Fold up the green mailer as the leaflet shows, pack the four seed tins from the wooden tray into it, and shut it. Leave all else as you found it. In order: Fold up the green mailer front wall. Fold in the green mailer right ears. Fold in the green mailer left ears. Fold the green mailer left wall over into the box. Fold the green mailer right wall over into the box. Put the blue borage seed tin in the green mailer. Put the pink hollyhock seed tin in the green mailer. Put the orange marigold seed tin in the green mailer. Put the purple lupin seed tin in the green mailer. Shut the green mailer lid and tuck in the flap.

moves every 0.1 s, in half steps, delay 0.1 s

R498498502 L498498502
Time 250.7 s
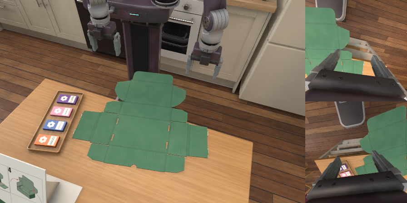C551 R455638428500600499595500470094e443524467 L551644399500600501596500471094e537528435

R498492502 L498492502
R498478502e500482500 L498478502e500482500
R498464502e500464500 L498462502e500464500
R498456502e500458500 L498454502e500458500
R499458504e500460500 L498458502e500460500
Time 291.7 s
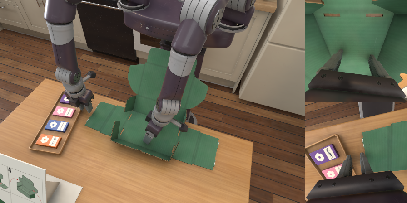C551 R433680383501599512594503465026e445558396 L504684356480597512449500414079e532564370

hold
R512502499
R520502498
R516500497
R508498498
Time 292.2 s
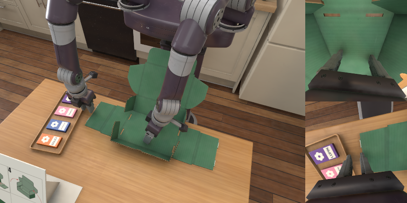C551 R435680383501599511594503465026e446557395 L504684356480597512449500414079e532564370

R504490501498500492500
R502482502495500485500
R504476499490500473500
R510472498485500460500
R515472493482500453500
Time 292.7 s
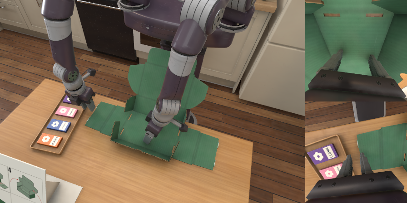C551 R436677383512599508593491465026e443555398 L504684356480597513449500414079e532564370

R520476489481500449500
R526484488481500451500
R534494487483500459500
R552512483490500472500
R563520478497500484500
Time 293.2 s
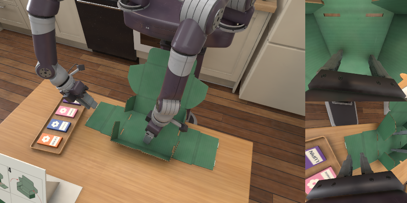C551 R442672380552585493581449470026e432560405 L504684356480597512449500414079e532564370

R561498481507496496500
R552470485517492504500
R546458486526490515500
R544456486532488524500
R546458484533490532500
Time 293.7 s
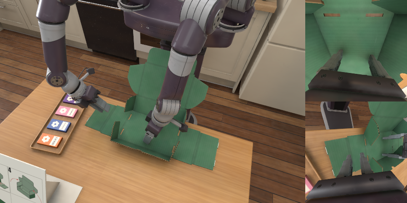C551 R457669375553585504581451469026e443558396 L504684356480597512449500414079e532564370

R548462484535492538500
R550472483528496537500
R548482484521498532500
R542490485514498526500
R532496489508500519500
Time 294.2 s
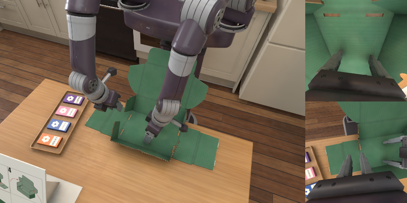C551 R470660370523592531593488465026e465548387 L504684356480597513449500414079e532564370

R521500493504500509500
hold
R502500500500500500500
hold
hold
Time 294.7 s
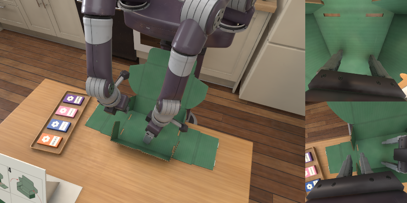C551 R475660368515593535594498465026e472549385 L504684356480597513449500414079e532564371

hold
R483472508495500497500
R466450513488502492500
R447458520479502488500
R430480525475502487500
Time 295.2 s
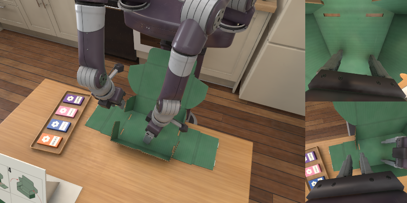C551 R470654370518594528593492464026e469543388 L504684356480597513449500414079e532564371

R422492527474504485500
R424496527476504483500
R426508528478504482500
R428520528480504482500
R434528525482502483500
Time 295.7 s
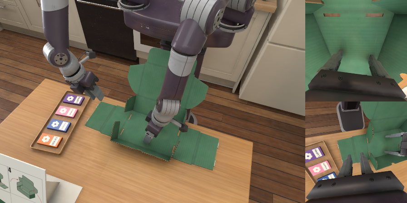C551 R449654378534594505589470465026e450538400 L504684356480597512449500414079e532564370

R442528523484502485500
R465520516492502490500
R485508507497500497500
hold
hold
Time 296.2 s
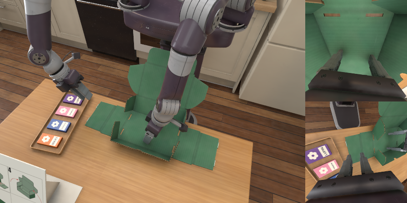C551 R438659382544590496585457468026e436546407 L504684356480597512449500414079e532564370

R502500500500500500500
hold
R498506502501500506500
R482538510513500534500
R465572518526500562500
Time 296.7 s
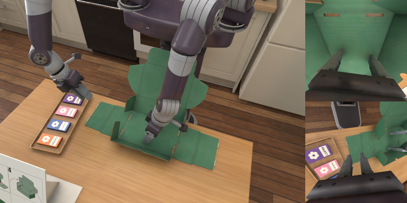C551 R436662383534594500589468466026e437546405 L504684356480597512449500414079e532564370

R468586511521500561500
R478586501511498543500
R488568501505498523500
R497542503502500510500
R500526502
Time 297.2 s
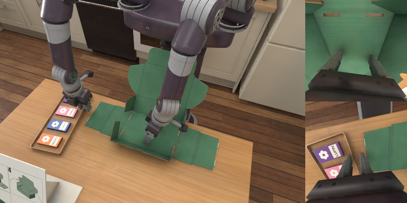C551 R431681384503599511594501465026e443558397 L504684356480597512449500414079e532564371

R502518500
R502510500
hold
hold
R504504499
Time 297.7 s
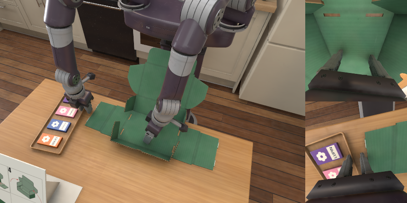C551 R431683384501599511594503465026e443561396 L504684356480597512449500414079e532564370

R505500497
R509498496
R509500496
R508500498
hold
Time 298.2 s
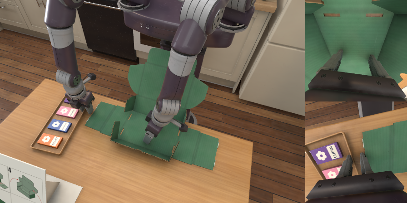C551 R432683383502599512594503465026e444560395 L504684356480597512449500414079e532564370

hold
hold
R510500500
R518500498
R514498497
R510496498
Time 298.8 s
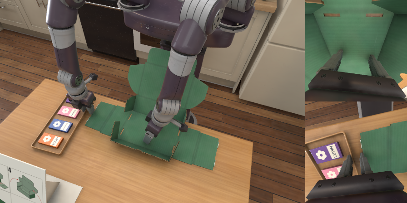C551 R434683383501599511594503465024e446560395 L504684356480597512449500414079e532564370

R506488499499500494500
R504482501495500485500
R506474499490500472500
R511470496486500462500
R519472492482500453500
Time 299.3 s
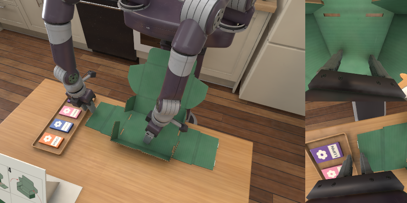C551 R436679383513599508593491465026e442557397 L504684356480597513449500414079e532564370

R527474490481500449500
R532482487482502453500
R537492484483502459500
R546500484490500472500
R552502483497498484500
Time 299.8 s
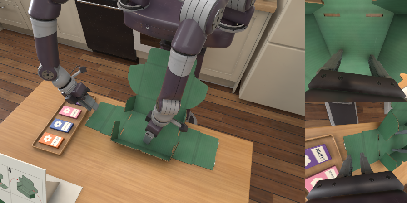C551 R443674380551585493580449470026e433562404 L504684356480597512449500414079e532564370

R552486483507496496500
R548466486517492504500
R546456486526488515500
R544456486532488524500
R546458484533490532500
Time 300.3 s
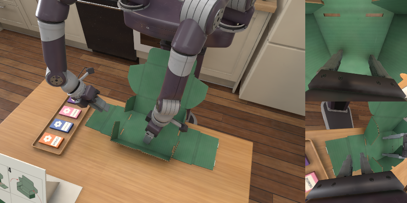C551 R456669375552585504582451469026e442557396 L504684356480597512449500414079e532564370

R548464484532492536500
R548472484528496537500
R547480482522498534500
R542490485514500526500
R534496488508500517500
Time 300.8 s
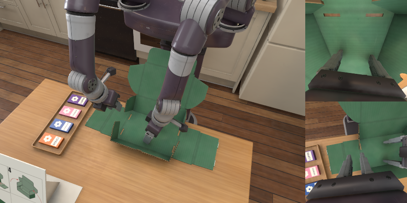C551 R469660370523592531593489465026e465548387 L504684356480597513449500414079e532564370

R521498493504500509500
R508500498
hold
hold
hold
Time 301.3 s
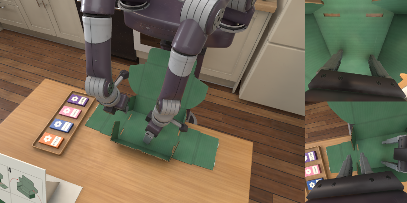C551 R474660368515593534594498465026e472548385 L504684356480597513449500414079e532564370

hold
R485472507495500497500
R468450513488502492500
R447460520481502488500
R432480525477502487500
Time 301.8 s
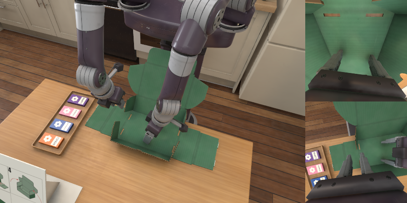C551 R470653370519594528593492464026e469542388 L504684356480597513449500414079e532564371

R424492527474504485500
R424496527474504485500
R426508526476504483500
R430520527480502482500
R434528527482502481500
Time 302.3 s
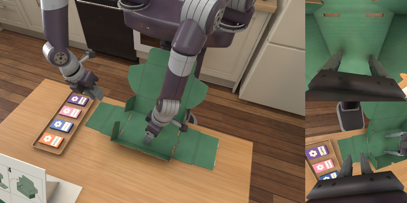C551 R447654378536593503588467466026e445539402 L504684356480597512449500414079e532564370

R441528521484502485500
R464518514492502490500
R487508507
R498502500
hold
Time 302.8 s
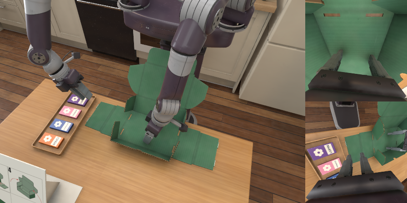C551 R438658382544590496584457468026e436545407 L504684356480597512449500414079e532564370

hold
hold
R482538510513500534500
R463576518527498566500
R466586512521498561500
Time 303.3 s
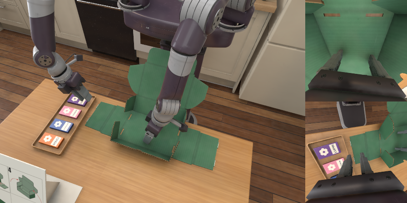C551 R435664383528596503590474465026e437546405 L504684356480597512449500414079e532564370

R478586503511498543500
R488570503505500523500
R496544501502500510500e504538481
R500524500e502520489
R502528502e499524494
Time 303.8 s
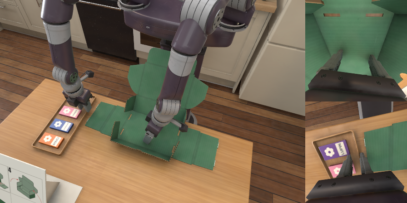C551 R431680384502599512594502465026e443558396 L504684356480597512449500414079e532564370

R502528502e497524497
Re495524497
R500528502
hold
hold
R504516501
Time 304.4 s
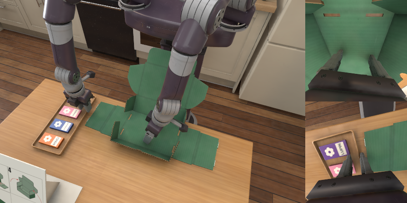C551 R431680384500599511593504465026e443558395 L504684356479597512449500414079e532564370

R506504499
R510500498501500496500
R514500499
hold
hold
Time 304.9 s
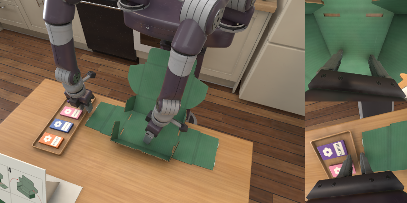C551 R433680383501599512594503465026e444557395 L504684356480597513449500414079e532564370

hold
R510500500
R520500498
R516500499
R506496499500500498500
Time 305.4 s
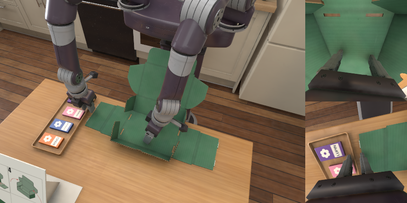C551 R435680383502599512594503465026e446557394 L504684356480597513449500414079e532564370

R502490500496500493500
R502484500495500487500
R506476501490500473500
R510470498485500460500
R515472493482500453500
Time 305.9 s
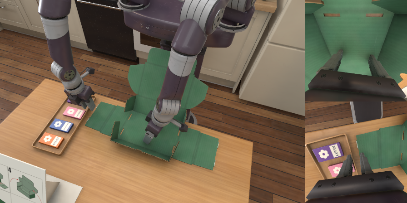C551 R436676383516598507593487465026e442554397 L504684356480597513449500414079e532564370

R520476489481500449500
R528484488482502453500
R536494486483502459500
R549510481490500472500
R561518479497500484500
